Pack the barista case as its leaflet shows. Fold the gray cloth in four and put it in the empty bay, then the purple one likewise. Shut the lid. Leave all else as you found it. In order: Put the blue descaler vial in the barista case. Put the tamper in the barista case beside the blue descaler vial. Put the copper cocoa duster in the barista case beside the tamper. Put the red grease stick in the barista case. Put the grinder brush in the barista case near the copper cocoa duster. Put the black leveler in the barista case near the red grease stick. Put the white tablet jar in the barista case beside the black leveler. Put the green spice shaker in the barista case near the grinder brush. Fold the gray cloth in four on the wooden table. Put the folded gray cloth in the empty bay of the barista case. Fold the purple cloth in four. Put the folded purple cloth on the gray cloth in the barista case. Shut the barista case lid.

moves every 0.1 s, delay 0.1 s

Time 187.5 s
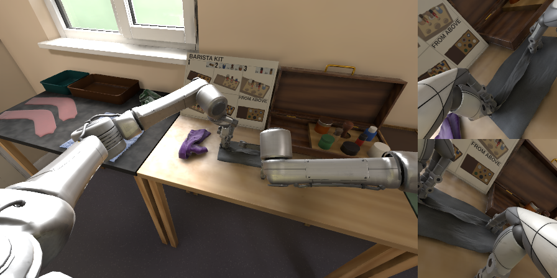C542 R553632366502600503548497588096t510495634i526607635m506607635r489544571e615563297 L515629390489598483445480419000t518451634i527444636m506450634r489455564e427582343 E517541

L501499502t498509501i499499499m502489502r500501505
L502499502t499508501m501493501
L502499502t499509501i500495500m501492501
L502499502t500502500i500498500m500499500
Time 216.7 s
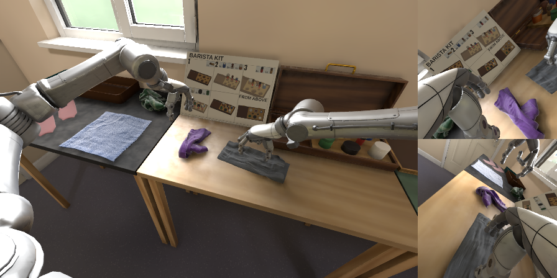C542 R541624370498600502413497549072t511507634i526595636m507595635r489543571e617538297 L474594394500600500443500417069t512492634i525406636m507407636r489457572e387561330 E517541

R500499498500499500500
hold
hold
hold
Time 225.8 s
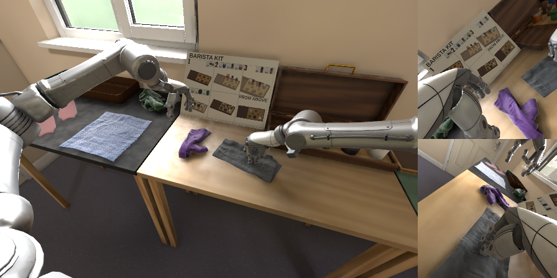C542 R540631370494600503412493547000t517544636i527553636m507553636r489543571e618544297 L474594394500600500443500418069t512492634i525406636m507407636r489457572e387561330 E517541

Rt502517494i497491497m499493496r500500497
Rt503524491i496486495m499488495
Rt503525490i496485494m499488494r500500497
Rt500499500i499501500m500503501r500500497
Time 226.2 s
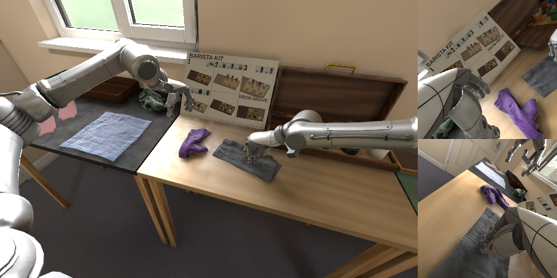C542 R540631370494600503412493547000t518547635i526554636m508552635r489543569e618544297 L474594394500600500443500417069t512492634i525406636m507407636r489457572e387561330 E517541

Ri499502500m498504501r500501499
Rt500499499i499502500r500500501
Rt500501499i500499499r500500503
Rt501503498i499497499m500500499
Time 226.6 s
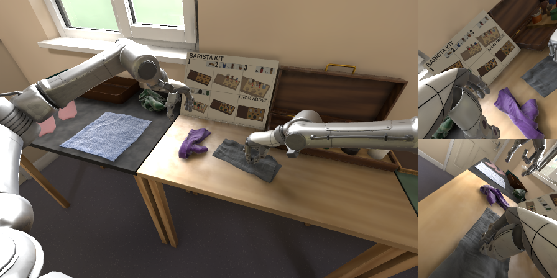C542 R540631370494600503412493547000t518545634i526556636m506555635r489544568e618544297 L474594394500600500443500418069t512492634i525406636m507407636r489457572e387561330 E517541

Rt501505499i499497499m500499499r500500499
Rt501504499
R501497499t500500499i500500499m500501500r500500499
R501495499t500497500i500502500m500503501r500500502
R500494499t499492500i501506500m500507500r500500503
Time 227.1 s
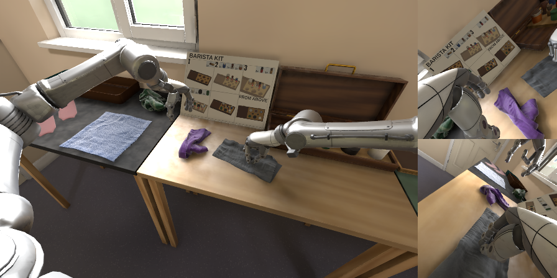C542 R540630370494600503412493547000t518546634i526557635m506555635r489544568e618544297 L474594394500600500443500418069t512492634i525406636m507407636r489457572e387561330 E517541

R499495498t499496500i500503500m500504500r500500503
R499496499t499495501i499505500m500505500
R499497499i499502500
R499497499500501500500t499495500i499505500m500506500
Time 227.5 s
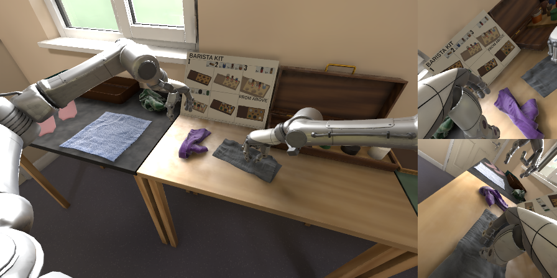C542 R540629370494600503412493547006t517539634i526562635m506562635r489544571e618543297 L474594394500600500443500418069t512492634i525406636m507407636r489457572e387561330 E517541

R499498499t500498500i500502500m500502500
R499499500500501499500t499496500i500504500m500504500
R499499500t500498500i500502500m500502500
R499499500t499496500i500505500m500505500
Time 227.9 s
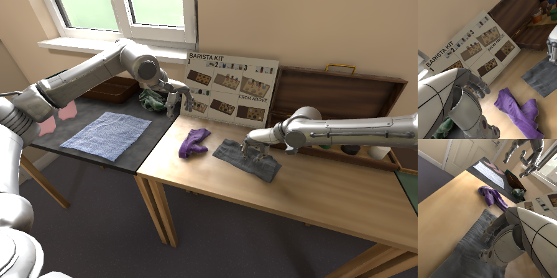C542 R539628370495600503413494548015t516535634i526566635m506566635r489544571e617542297 L474594394500600500443500417069t512492634i525406636m507407636r489457572e387561330 E517541

R499499499499501500500t500499500i500502500m500501500
R498499499t499496500i500504500m500504500
R498499500500501500500t500498500i500501500m500501500
R498499500t499495500i500504500m500505500
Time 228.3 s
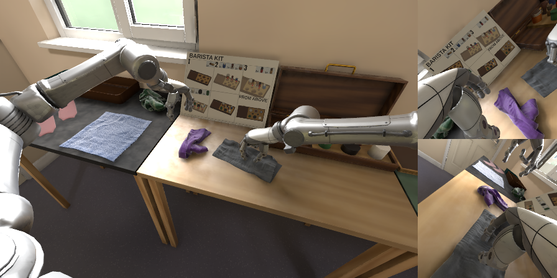C542 R539628371495600502413495549022t515531634i526570635m506570635r489544571e616542298 L474594394500600500443500417069t512492634i525406636m507407636r489457572e387561330 E517541

R499499500500501499500t500499500i500501500m500501500
R499499500t499496500i500504500m500504500
R498499500t500499500i500502500m500501500
R498499499500501500500t499495500i500505500m500504500
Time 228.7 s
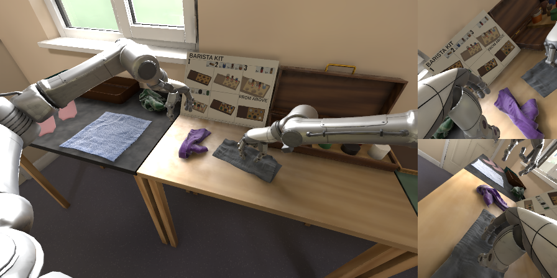C542 R538628371496600502414496550029t515528634i526573635m506574635r489544571e615541299 L474594394500600500443500417069t512492634i525406636m507407636r489457572e387561330 E517541

R498499499t500499500i500501500m500501500
R498499499t499496500i500504500m500504500
R499499500500501499500t500499500i500501500m500501500
R499499500t499496500i500504500m500504500
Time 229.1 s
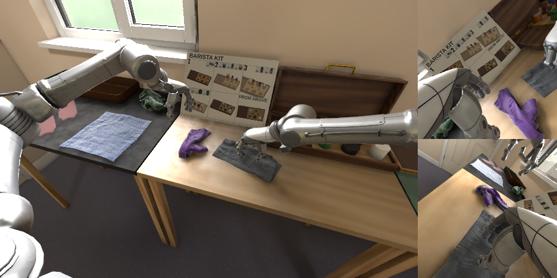C542 R537628372496600502414496551036t514525634i526577635m506577635r489544571e614541299 L474594394500600500443500417069t512492634i525406636m507407636r489457572e387561330 E517541

R499499500t500499500i500501500m500501500
R499499499500501500500t499496500i500504500m500504500
R499499499t500499500i500501500m500501500
R498499500500501500500t499496500i500504500m500504500e494498504
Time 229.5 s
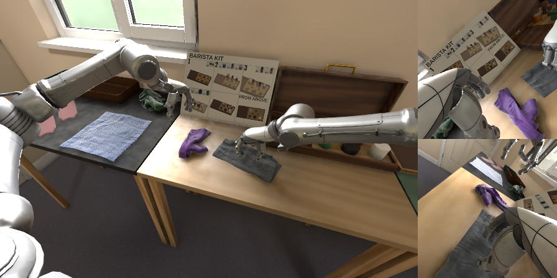C542 R537628372497600501415497552042t514522634i526580635m507580635r489544571e613541300 L474594394500600500443500417069t512492634i525406636m507407636r489457572e387561329 E517541

R498499500t500499500i500501500m500501500e494498504
R498499500500501499500t499496500i500504500m500504500e496502503
Rt500499500i500501500m500501500e496502503
R499499499500501500500t499496500i500504500m500504500
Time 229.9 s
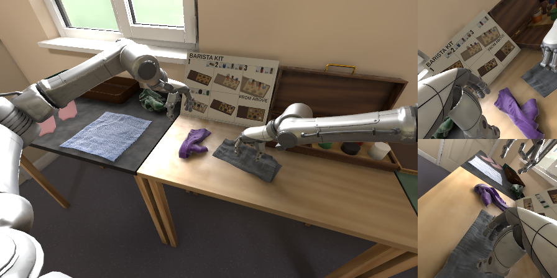C542 R536628373498600501415498553049t513519635i526584635m507584635r489544571e612540301 L474595394500600500443500417069t512492634i525406636m507407636r489457572e387561330 E517541

R498499500500501500500t500499500i500501500m500501500
R498499500t499496500i500504500m500504500
R498499500500501499500t500499500i500501500m500501500
Rt499496499i500504500m500504500
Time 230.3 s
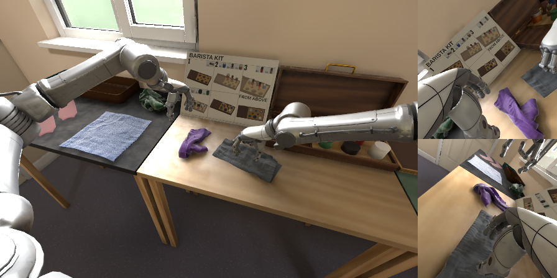C542 R535628373499600501416498554055t513516635i526587635m507587635r489544571e611539301 L474594394500600500443500418069t512492634i525406636m507407636r489457572e387561330 E517541

R499500499t500498499i500501500m500501500
R500501499t499495500i500504500m500504500
R500502499t500498500i500501500m500502500
R499503499500501500500t499496500i500504500m500505500
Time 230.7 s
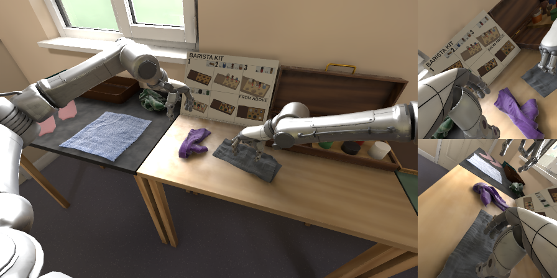C542 R535628374499600501416499555062t512512634i526590636m507590635r489544571e610539302 L474594394500600500443500417069t512492634i525406636m507407636r489457572e387561330 E517541

R499504499t499494500i500507500m500507500
R500504498t498491500i500510500m500509500
R501505498t498489500i500510500m500510500
R501505498t498489500i500510500m500510500
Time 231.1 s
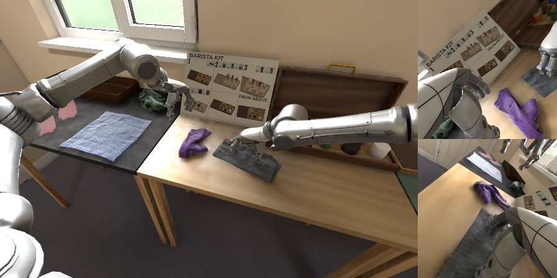C542 R535630374499600501417499555079t511504634i526599636m507599635r489544571e610540302 L474594394500600500443500417069t512492634i525406636m507407636r489457572e387561330 E517541

R500503498t498490500m500510500
R500501498i500506500m500507500
Rt499496499m500506500
Rt500498500i499500500m500503500
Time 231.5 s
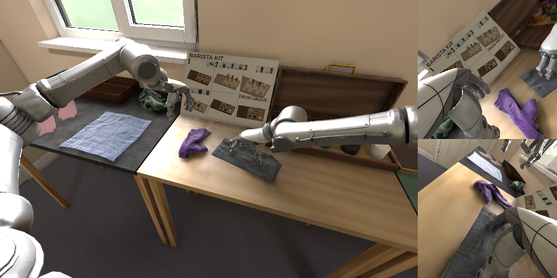C542 R534631374499600501417499555100t509493634i526610636m507608635r489544571e609541302 L474594394500600500443500418069t512492634i525406636m507407636r489457572e387561330 E517541

Rt500503501m500498500
Rt500512502i500494501m500493500r500500498
Rt500521503i500491502m500489500r500500497
Rt500523502i500490502m500488500r500500497
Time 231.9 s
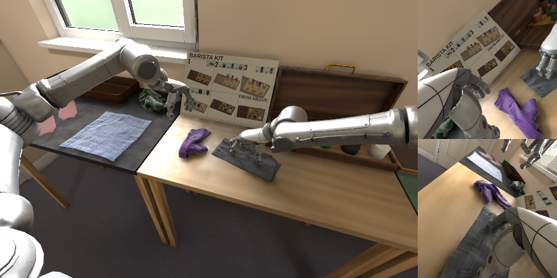C542 R535631374499600501417499555092t510497635i525606636m507605635r489544570e609541302 L474594394500600500443500417069t512492634i525406636m507407636r489457572e387561330 E517541

Rt500518501i500492501m500492500r500500497
Rt499508499i500497499m500498500r500500497
Rt498501499i500500499m500501500r500500497
Rt498498499i500502499m500503500r500500499
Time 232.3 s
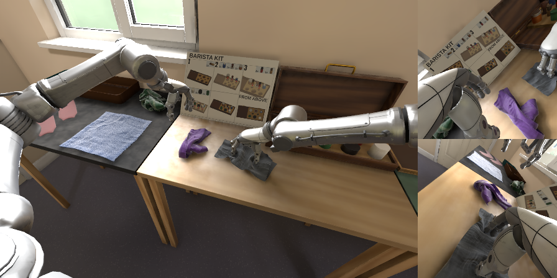C542 R535631374500600500417500555070t512510636i525597637m507596635r489544566e609541303 L474594394500600500443500417069t512492634i525406636m507407636r489457572e387561330 E517541

Rt498493499i500505499m500506500r500500503
Rt498489498i500506499m500508500r500500505
Rt498488498i500506499m500507500r500500505
Rt499490498m500505500
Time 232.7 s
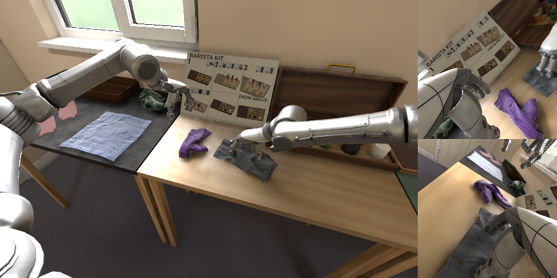C542 R534631374500600501417499555085t511502634i525603636m507602635r489544569e609541303 L474594394500600500443500418069t512492634i525406636m507407636r489457572e387561330 E517541

Rt499494499m500504500
Rt500498500m500503500
Rt500502500i500499500m500501500
Rt500505501m500498500
Rt500513502i500495501m500494501r500500498
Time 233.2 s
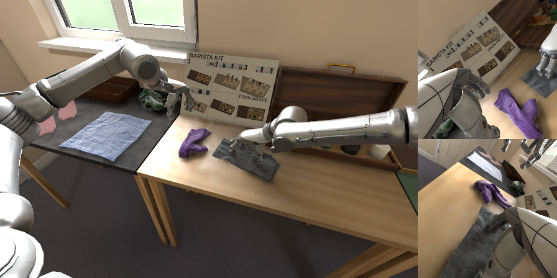C542 R535631374499600501417499555093t510496633i525605635m507606635r489544571e610541302 L474594394500600500443500418069t512492634i525406636m507407636r489457572e387561330 E517541

Rt501521501i500490501m500489500r500500497
Rt501520501m500490500r500500497
Rt500513500r500500497
Rt500506499i500496499m500496500r500500497
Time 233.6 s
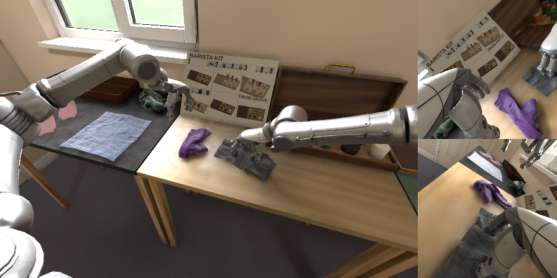C542 R535631374500600501417499556068t512512635i525596636m507595635r489544568e609541303 L474594394500600500443500417069t512492634i525406636m507407636r489457572e387561330 E517541

Rt499502499i500498499m500498500r500500497
Rt499501499i500498499m500498500r500501497
Rt499499500i500501500m500501500r500500499
Rt499494500i500505500m500504500r500500503
Rt498489500i500508500m500508500r500499506
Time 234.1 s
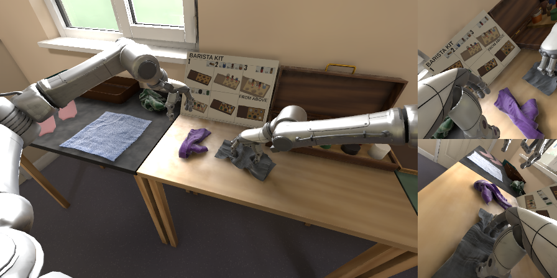C542 R534631374500600500417499555065t512512634i525594635m507593635r489544564e609541303 L474594394500600500443500417069t512492634i525406636m507407636r489457572e387561330 E517541

Rt498488500i500507500m500508501r500500506
Rt498490499m500506500r500500504
Rt499494499m500505500
Rt499496499
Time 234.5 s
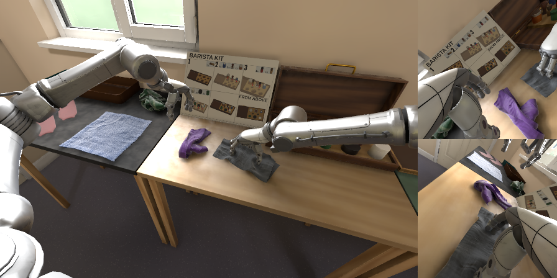C542 R534631374499600501417499555086t510500634i525602636m507601635r489544571e609541302 L474594394500600500443500418069t512492634i525406636m507407636r489457572e387561330 E517541

hold
Rt500503500i500498500m500499500
Rt500509501i500497500m500496500r500500499
Rt501518501i500493500m500491500r500500497
Rt501524500i500489501m500487500
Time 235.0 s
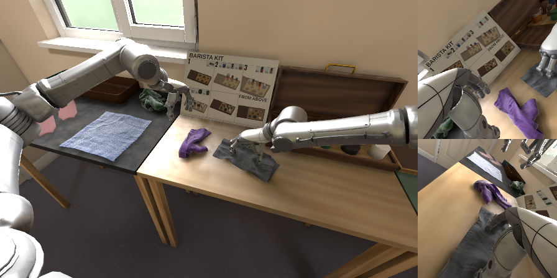C542 R535631374499600501417499555083t511501634i525599635m507601635r489544571e610541302 L474594394500600500443500418069t512492634i525406636m507407636r489457572e387561330 E517541

Rt501518500m500491500r500500497
Rt500510499i500494500m500494500r500500497
Rt499504499i500495499m500495500r500500497
Rt499500500i500497499m500498500r500500499
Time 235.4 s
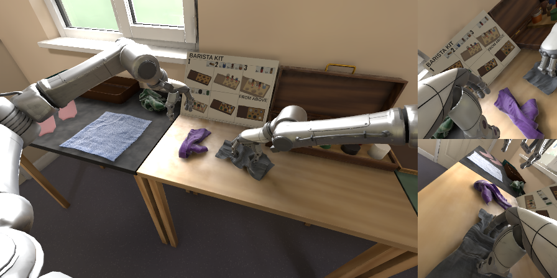C542 R535631374499600501417499555054t513519634i525589636m507589635r489544567e609541303 L474594394500600500443500417069t512492634i525406636m507407636r489457572e387561330 E517541

Rt498492500i500504500m500504500r500500502
Rt498486500i500510500m500510500r500500505
Rt498485500i500510500m500510500r500500505
Rt498487500i500508500
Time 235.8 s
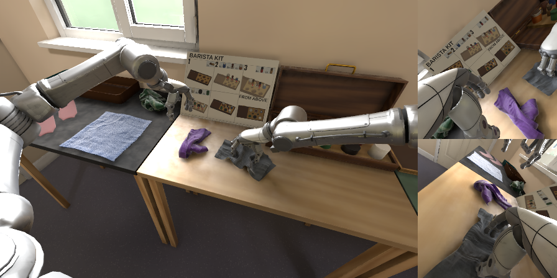C542 R534631374499600501417499555068t512511634i525594636m507594635r489544569e609541303 L474594394500600500443500417069t512492634i525406636m507407636r489457572e387561330 E517541

Rt499491500i500503500m500504501
hold
Ri500501500m500501501
Rt501504500i500498500m500499500
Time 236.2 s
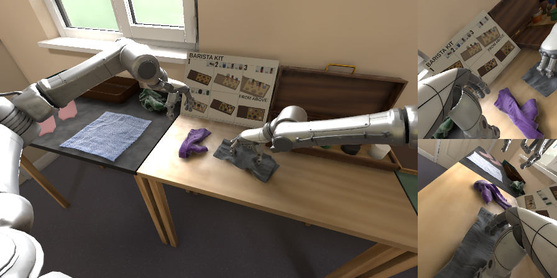C542 R534631374499600501417499555083t510500634i525599636m507598635r489544571e609541302 L474594394500600500443500418069t512492634i525406636m507407636r489457572e387561330 E517541

hold
Rt501505500m500499500
Rt500506501i500498500m500496500r500500499
Rt501515500i500493500m500491499r500500497
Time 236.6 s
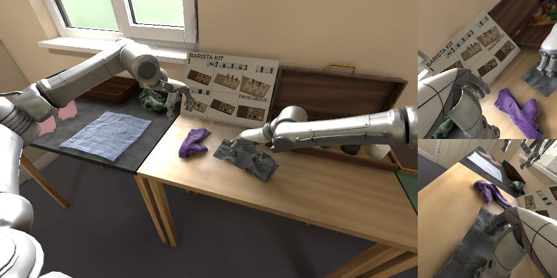C542 R534631374499600501417499555078t511503634i525597636m507598635r489544571e610541302 L474594394500600500443500417069t512492634i525406636m507407636r489457572e387561330 E517541

Rt501524499i500489500m500487499
Rt501523498i500489500m500488499r500500497
Rt501516498i500490499m500490499r500500497
Rt499507499i500493499m500493500
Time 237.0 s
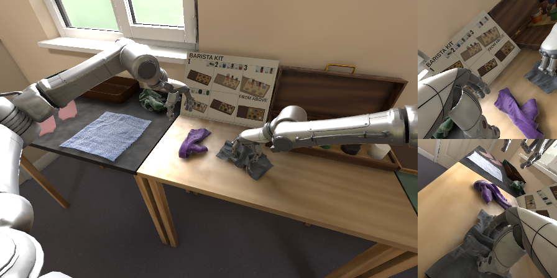C542 R534631374499600501417499555043t514525633i525586636m507584634r489544568e609541303 L474594394500600500443500417069t512492634i525406636m507407636r489457572e387561330 E517541

Rt498496501i500499500m500500501r500500501
R501500498t497486501i500508500m500509501r500500504
Rt497481501i500511501m500513501r500500505
Rt497482500i500509500m500512500
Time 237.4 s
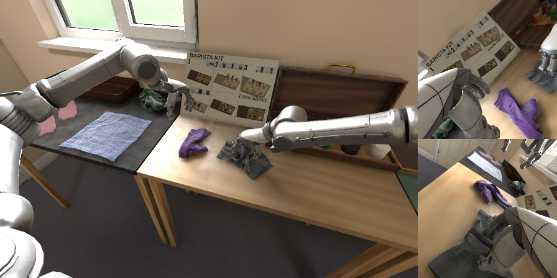C542 R534631374499600501417499555049t514521634i525587635m507586635r489544569e609541302 L474594394500600500443500417069t512492634i525406636m507407636r489457572e387561330 E517541

Rt498487500m500508500
Rt499491500
Rm500503501
hold
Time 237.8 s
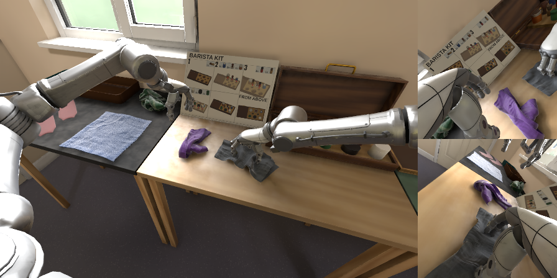C542 R535631374499600501417499555073t511505634i525593635m507595635r489544571e609541302 L474594394500600500443500417069t512492634i525406636m507407636r489457572e387561330 E517541

Rt500504500i500497500m500499500
Rt501516500i500493500m500493499r500500497
Rt502525499i499489500m500489499
Rt501524498i499489500m500489499r500500497
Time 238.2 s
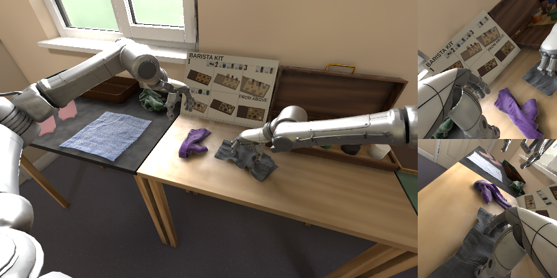C542 R535631374499600501417499555062t512511634i525588635m507591635r489544570e609541302 L474594394500600500443500418069t512492634i525406636m507407636r489457572e387561330 E517541

Rt500513498i500492499m500492499r500500497
Rt500505499i500493499m500493500r500500497
Rt499500501r500500497
Rt499499501m500497501r500501497
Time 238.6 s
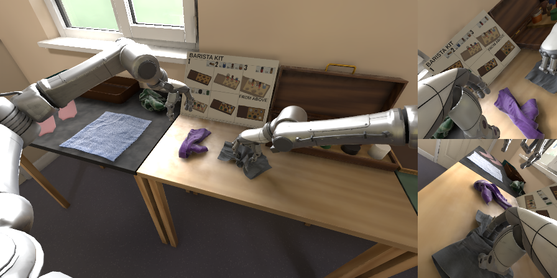C542 R535631374499600501417499555034t515529632i525577634m507580634r489544566e609541302 L474594394500600500443500417069t512492634i525406636m507407636r489457572e387561330 E517541

Rt499498501i501498501m500498501r500501497
Rr500501498
Rm500498500r500500501
Ri500498500r500500503
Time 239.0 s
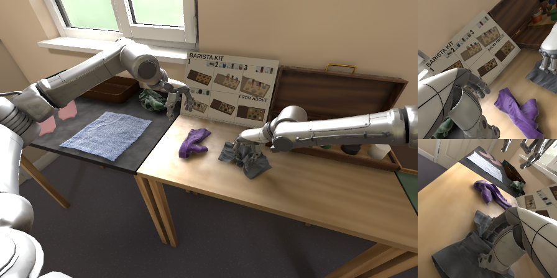C542 R534631374499600501417499555032t515528633i525575635m507578635r489545563e609541302 L474594394500600500443500417069t512492634i525406636m507407636r489457572e387561330 E517541

Rr500499503
Rr500499503
Rm500499500
Rt499498500r500500502
Rt499497500i500501500r500500502
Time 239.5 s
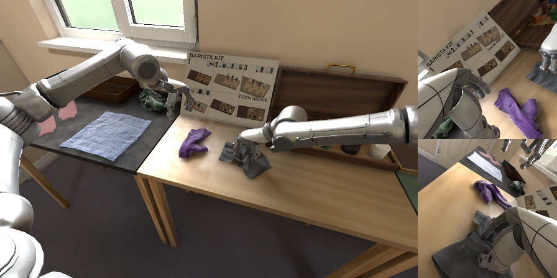C542 R534631374499600501417499555031t515528633i525573635m507576635r489544568e610541302 L474594394500600500443500417069t512492634i525406636m507407636r489457572e387561330 E517541

R501500498i500502500m500500501r500500503
Rt499494501i500506501m500504501r500500503
Rt499494501i500507500m500505500
Rt499494501i500506500m500505500
Rt499495500i500505500
